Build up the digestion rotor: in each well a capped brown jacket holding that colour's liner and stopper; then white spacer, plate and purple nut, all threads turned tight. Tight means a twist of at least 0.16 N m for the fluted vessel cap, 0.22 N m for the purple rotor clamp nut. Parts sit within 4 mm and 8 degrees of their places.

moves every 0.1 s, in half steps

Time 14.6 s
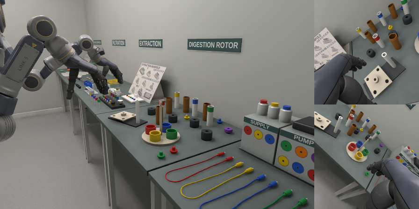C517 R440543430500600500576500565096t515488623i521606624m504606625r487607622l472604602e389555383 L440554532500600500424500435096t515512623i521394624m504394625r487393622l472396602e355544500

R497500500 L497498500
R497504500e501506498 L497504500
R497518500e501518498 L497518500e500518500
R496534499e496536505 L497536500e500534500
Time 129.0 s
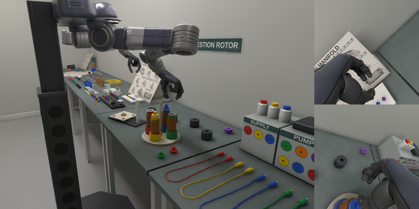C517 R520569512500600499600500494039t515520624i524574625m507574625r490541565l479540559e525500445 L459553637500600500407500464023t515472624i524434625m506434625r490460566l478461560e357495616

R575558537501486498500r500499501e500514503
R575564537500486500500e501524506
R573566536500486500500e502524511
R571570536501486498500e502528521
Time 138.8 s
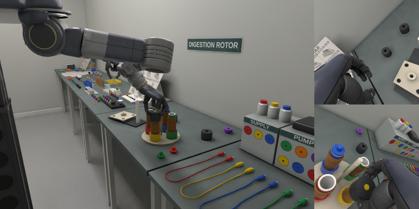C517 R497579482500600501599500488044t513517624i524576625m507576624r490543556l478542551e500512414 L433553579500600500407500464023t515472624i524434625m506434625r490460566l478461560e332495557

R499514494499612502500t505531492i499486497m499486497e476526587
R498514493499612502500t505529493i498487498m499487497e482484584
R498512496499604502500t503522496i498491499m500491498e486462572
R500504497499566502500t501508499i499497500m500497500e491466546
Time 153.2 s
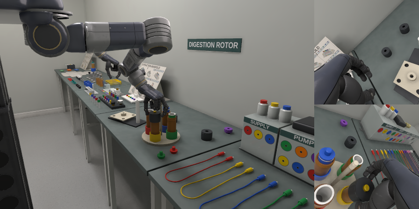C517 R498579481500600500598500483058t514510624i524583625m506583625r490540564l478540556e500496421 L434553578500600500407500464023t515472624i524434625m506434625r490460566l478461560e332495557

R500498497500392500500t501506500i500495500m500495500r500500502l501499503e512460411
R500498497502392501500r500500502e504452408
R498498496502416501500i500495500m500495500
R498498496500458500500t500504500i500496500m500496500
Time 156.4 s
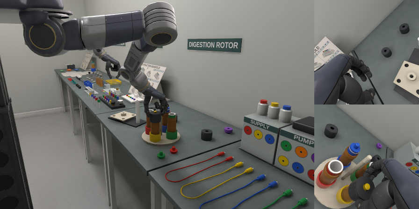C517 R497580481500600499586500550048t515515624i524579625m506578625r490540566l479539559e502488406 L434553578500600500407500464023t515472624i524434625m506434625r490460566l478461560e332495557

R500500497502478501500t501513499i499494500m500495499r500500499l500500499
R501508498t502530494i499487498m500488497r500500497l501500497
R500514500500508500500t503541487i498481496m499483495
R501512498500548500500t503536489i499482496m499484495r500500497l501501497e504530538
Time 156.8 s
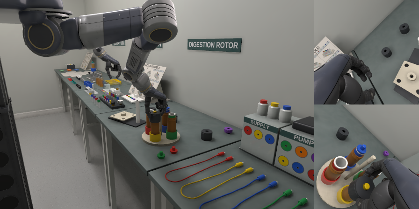C517 R497580481500600500581500559044t515517624i524577625m506576625r490540564l479539557e502488403 L434553578500600500407500464023t515472624i524434625m506434625r490460566l478461560e332495557

R502510497502590501500t504534490i499481496r500500497e500548573
R501512498500610500500t504529492i499484497m500485496r500500497l500500498e495560586
R501510498500612500500t503524495i498487498m500489498r500500497l500500498e489560584
R500510497500614500500t503519497i498490499m500492499l500500498e481562581
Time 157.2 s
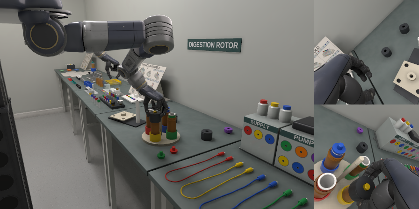C517 R498580481500600501599500489044t513517624i524576625m506575625r490540560l479540554e501498419 L433553578500600500407500464023t515472624i524434625m506434625r490460566l478461560e332495557

R501510496498614499500t504516498i499493499m500494499r500501497l500501498e477558573
R499510494497614500500t505513498i499494499m500495499l500501498e476552562
R498508496499606502500t504509499i500496499m500496499e478544546
R498502496500566500500t501503500i500498500m500499500r500499501l500500501e487520528
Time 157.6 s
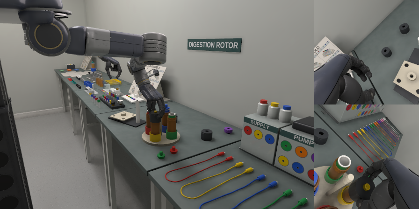C517 R498580481500600500560500420045t514516624i523577625m506576625r490541557l478541552e496508431 L433553579500600500407500464023t515472624i524434625m506434625r490460566l478461560e332495557

R498496496500526500500t499500500i500501500m500501500
Rt499498500i500502500m500502500
R498498496498494499500t500497500i500503500m500503500l500499500e500486507
R498498496498454499500t500496500i500504500m500504500e508462493
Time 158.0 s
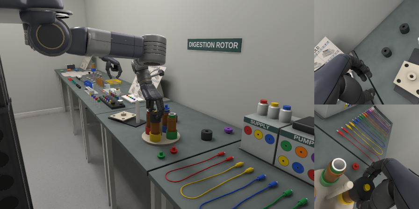C517 R498580481500600500553500415050t513513624i524579625m506578625r491540559l478540553e496507432 L434553578500600500407500464023t515472624i524434625m506434625r490460566l478461560e332495557

R498496499500414500500t501495500i500504500m500505500r500500502l500500502
R500498497500394500500t502498500r500501505l500500502e518456456
R499500494500390500500l501499505
R499498494500392500500t501501500
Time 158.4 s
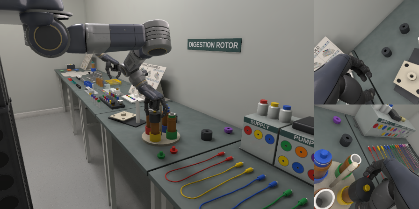C517 R498580481500600500593500463058t514510624i524582625m506583625r491540562l478540555e500498423 L434553579500600500407500464023t515472624i524434625m506434625r490460566l478461560e332495557

R500498497500392500500t501506500i500496500m500496500r499500503l501499504
R498500499500390500500i500495500l500500502e508458413
R498498499502398501500t500505500i500495500m500496500e500450420
R498498496502436501500t500505500i500495500m500496500r500500501
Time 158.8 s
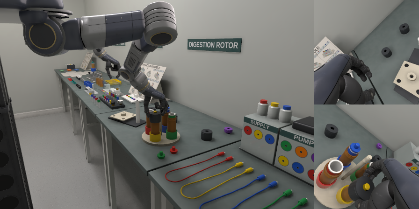C517 R497580481500600500586500551049t515514624i524578625m506579625r490540565l479539560e502488406 L434553578500600500407500464023t515472624i524434625m506434625r490460566l478461560e332495557

R500500497t500500501i500499500m500501500
R500508500t501515498i499493499m500494499r500500499l500500499
R500514500500508500500t502530493i499486498m500487497r500500497l501500497
R501512498500546500500t504541487i498480496m500482495
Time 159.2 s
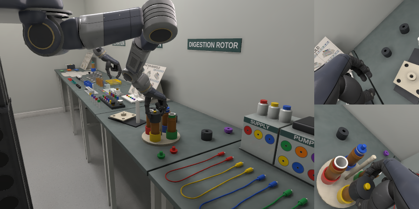C517 R497581481500600500582500558045t514517624i524577625m506577624r490540565l479539558e502488403 L434553578500600500407500464023t515472624i524434625m506434625r490460566l478461560e332495557

R501508498500590500500t504537488i498481496m500484495r500500497l501501497e501550571
R501508498500610500500t504535490i498480496m499483496r500500497l501501497e494556591
R501508498500612500500t504530492i498483497m499485497e488558586
R500508497500614500500t504525494i498486497m500488497r500500497l500500498e483558575
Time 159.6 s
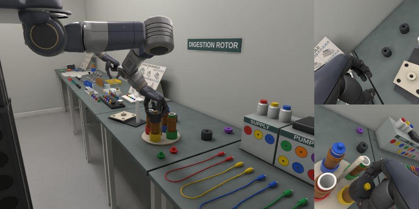C517 R498581481500600501599500489044t513517624i524576625m506576625r490540561l479540555e501499419 L434553579500600500407500464023t515472624i524434625m506434625r490460566l478461560e332495557

R498508496500614500500t504519496i499490498m500491498l500500498e478552571
R498508496499612502500t504514498i499492499m500494499r500501497l500500498e476550562
R498506496499606502500t503510499i500495500m500497500e478544546
R498500496497568500500t500504500i500498500m500499500r500500501l500500501
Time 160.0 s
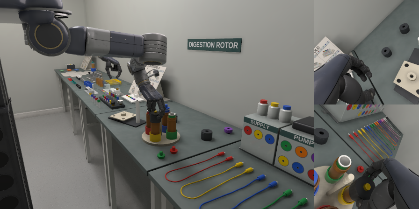C517 R498581481500600501560501420045t514516624i524576625m506576625r490541558l479540552e496509431 L434553578500600500407500464023t515472624i524434625m506434625r490460566l478461560e332495557

R498494496t499500500i500501500m500501500e495498514
Rt499499500i500502500m500502500e500486507
R498496496501494498500t500498500i500503500m500503500
R497496498503456500500t500497500i500504500m500504500e507474490
